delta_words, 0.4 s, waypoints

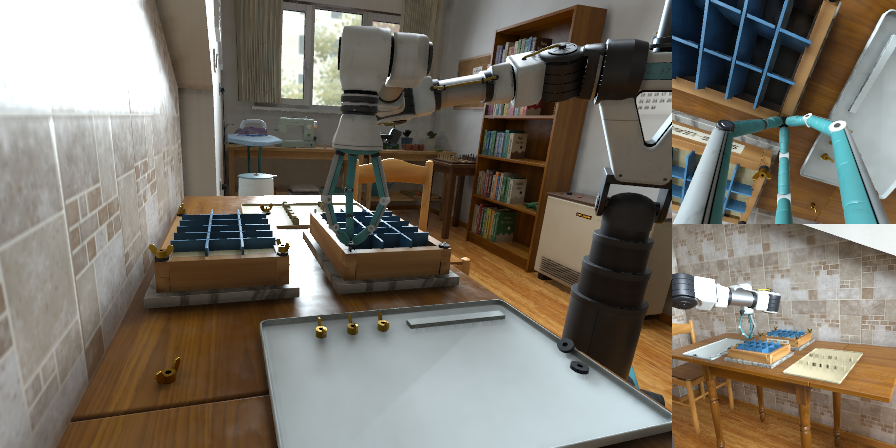R 34 192 634, -1 100 0, 10 0 -100, 7, tips 0 -10 198, 9 5 199, -8 5 199. Base. Camera 288, 1 26 97, 100 -5 0

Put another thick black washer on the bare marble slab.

R down 5 tipaway 0 close 6t500503499i494497498m506497498 B500500500
